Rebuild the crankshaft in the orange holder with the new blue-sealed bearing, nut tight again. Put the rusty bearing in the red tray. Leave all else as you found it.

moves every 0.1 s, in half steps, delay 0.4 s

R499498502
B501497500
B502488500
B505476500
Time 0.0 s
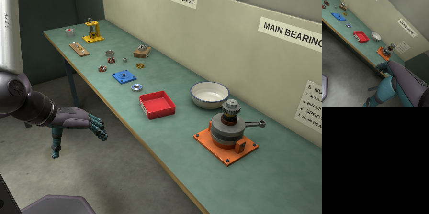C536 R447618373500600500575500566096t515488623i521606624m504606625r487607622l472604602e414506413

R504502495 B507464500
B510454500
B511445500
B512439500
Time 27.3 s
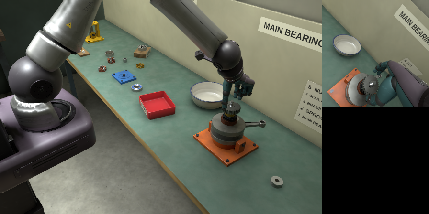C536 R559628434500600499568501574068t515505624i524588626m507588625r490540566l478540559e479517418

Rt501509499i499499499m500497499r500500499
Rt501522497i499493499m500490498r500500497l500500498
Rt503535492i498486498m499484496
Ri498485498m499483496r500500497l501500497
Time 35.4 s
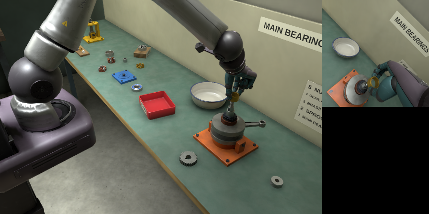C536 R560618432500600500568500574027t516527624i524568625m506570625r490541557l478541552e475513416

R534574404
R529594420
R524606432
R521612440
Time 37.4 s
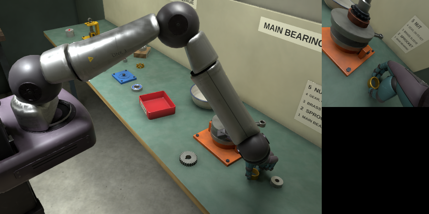C536 R574670394500600500568500574033t515523624i524571625m506573625r490542556l478542551e509550395

R498474499t500487500i500513500m501512500r500499506l500500504
R497446500l500500503
R496412505r500501503l500500502
R494384508m500502500r500500502
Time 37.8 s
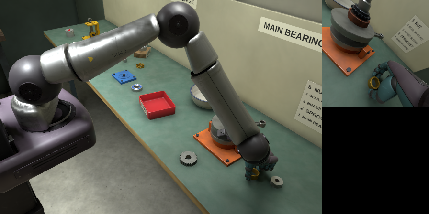C536 R574670394500600500568500574038t515520624i524573625m506574625r490541559l478540554e509550395

R492370517r500500502
R486366530l500500501
R480370543
R476374558
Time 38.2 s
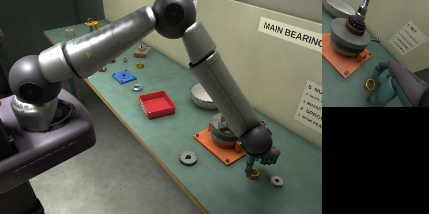C536 R574661394500600500568500574062t515508624i524585625m507585625r490541564l478540558e507545396

R472380567l501499501
R468388574
R462406588
R459426601e429448537
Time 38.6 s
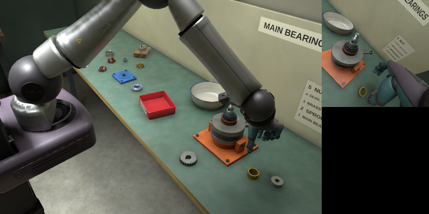C536 R572639400501600500568500574063t515507624i524585625m507585625r490540566l478540559e498530401

R455452613
R455476613
R461510592
R471542564
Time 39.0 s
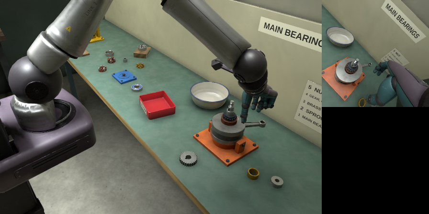C536 R568623411501600500568500573063t515507624i524585625m507585625r490540566l479539560e485517408

R484570533
R493586512
R499594502
R500594497
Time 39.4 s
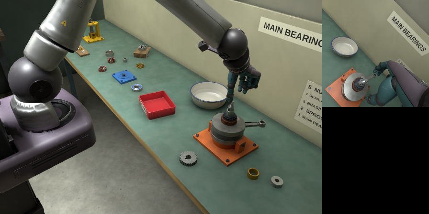C536 R561617429500600500568500574063t515507624i524585625m507585625r490540566l479539560e475512414

R498582499
R498566499
R498542499
R498522499t500507500i500493500m500494500
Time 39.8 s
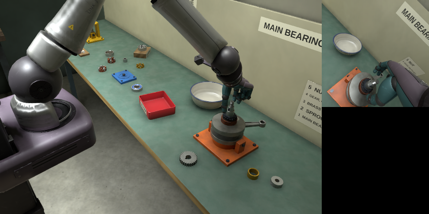C536 R559633434500600500568500574063t515507624i524585625m507585625r490540566l479539560e480517416

R498510499t500513500i500487500m500488500
R498504499t500513500i500487500m500488500
Rt500503500i499500500m500499500
R497502497t502522496i498493499m499492497r500500498l500500498
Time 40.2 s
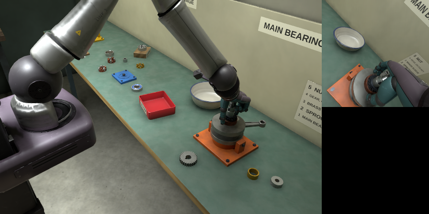C536 R559643434500600500568500574063t515508624i524585625m507585625r490540566l479539560e487524417

Rt504540489i498484497m499483495r500500497l500500497
Rt505547483i498477495m499477493l501500497
Rm500477493r500500497l501500497
Rt505548481i497474493m500474491r500500497
R498494499l500500498
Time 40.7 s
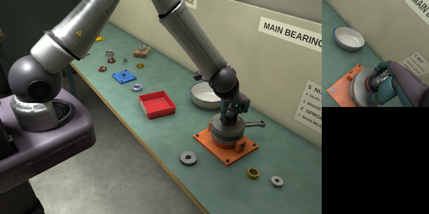C536 R559644434500600500568500574050t515514624i524578625m506580625r490540566l479539559e488525417

R498484499r499500497l500500498
R498472499
R498462499r500501497l500501498
R498454499
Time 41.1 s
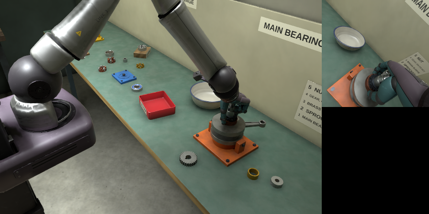C536 R559644434500600500568500574047t515516624i524578625m506580625r491540562l479539556e488525417

R498454499
R498446499r499501499l500501499
R498444499
R498432499
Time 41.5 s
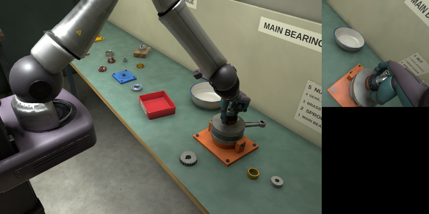C536 R559643434500600500568500574047t515516624i524578625m507580625r490540559l479539554e486523417

R498418499r500501499l500501499
R495410503
R488412508
R471430523
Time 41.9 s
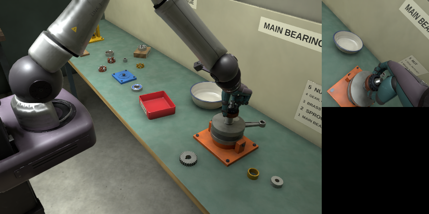C536 R559634434500600500568500574047t515516624i524578625m507580625r490541557l478541552e482519416

R448458543e445466502
R425490561e447470506
R411516575e451478509
R408544575e469490513
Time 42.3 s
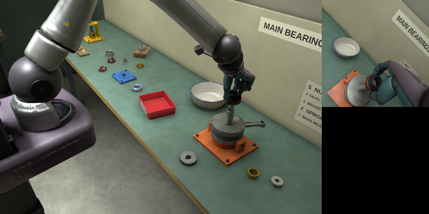C536 R559621434501600500568500574047t515516624i524578625m507580625r490542556l478542551e475513416

R415572570
R427596559
R438610548
R447618540e536556560
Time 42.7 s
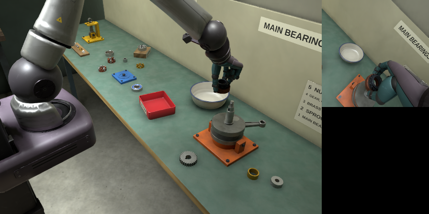C536 R548617443500600500568500573047t515516624i524578625m507580625r490542556l478542551e466507417

R452624533e529574585
R462628528e524590601
R472630521e521604602
R484622513e521608589
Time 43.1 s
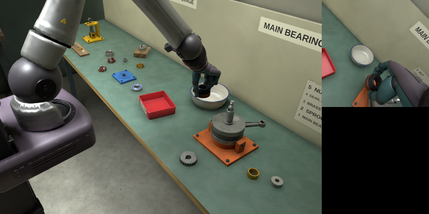C536 R537628453500600500568500574047t515516624i524578625m507580625r490542556l478542551e467510421

R489610507
R494584501
R496558499
R498534499t501526494i498487498m499486497
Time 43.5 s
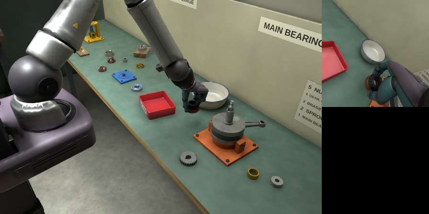C536 R529653460500600500568500574047t515516624i524578625m507580625r490542556l478542551e471523436

R498516499t500501500i500499500m500499500
R500506497t500498500i500502500m500502500
Rt500497500i500504500m501504500
Rt500490499i500508500m500508500r500499502l500499501
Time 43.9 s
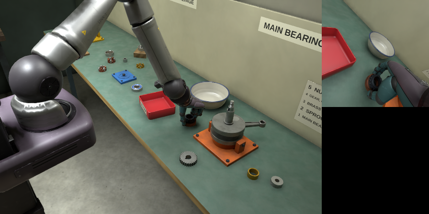C536 R527668461500600500568500574047t515516624i524578625m507580625r490542556l478542551e474538445

Rt500492500i499508500m500508500r500497503l500500503
Rt500497500i500503500m500502500r500499506l500499503
Rt500502500i500498500m500496500r500499504l501498506
Rt500504500r500500503
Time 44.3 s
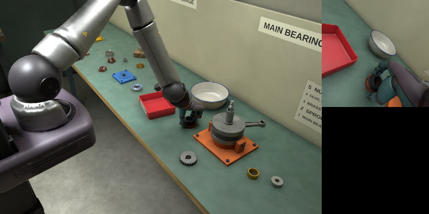C536 R527671461500600500568500574053t515513624i524580625m506582625r490542556l478542551e475540446

R498496499t500501500i499500500m500499500r500500505l501499505
R498474499i500501500r500501503l500500502
R498446499i500501500r500500502
R495410503r500500501
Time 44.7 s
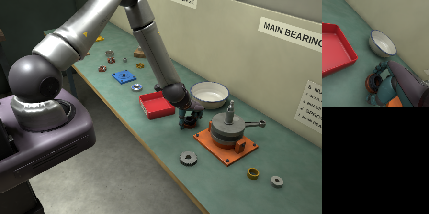C536 R527671461500600500568500574064t515507624i524586625m507587625r490540561l478540555e475540446

R487388513e462400449
R467392535e443406459
R445412561e430426479
R424448585e423456507
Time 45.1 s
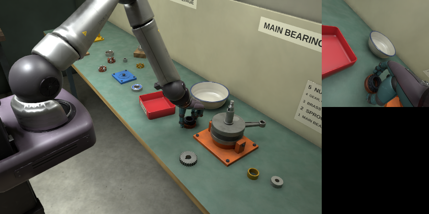C536 R527670461500600500568500574062t515509624i524585625m507585625r490540565l479539559e474537445

R414474597e419482530
R409492604e415500545
R407498605e413508548
R406498604e412512545
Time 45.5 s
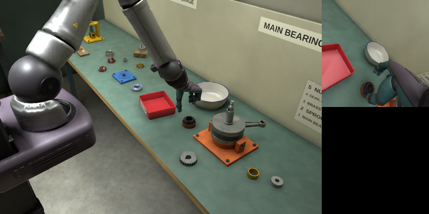C536 R524653464500600500568500573062t515508624i524585625m507585625r490540566l478539559e466522438

R406498604e413514540
R406498604e414518536
R407500605e418522534
R407500605
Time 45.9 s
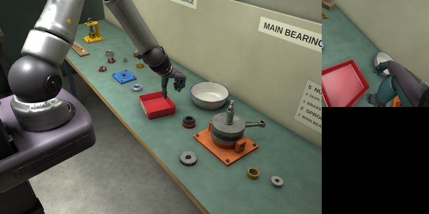C536 R508648483500600500568500574062t515508624i524585625m507585625r490540566l478539559e451520444

R407500605
R407506602
R410518599
R420546590
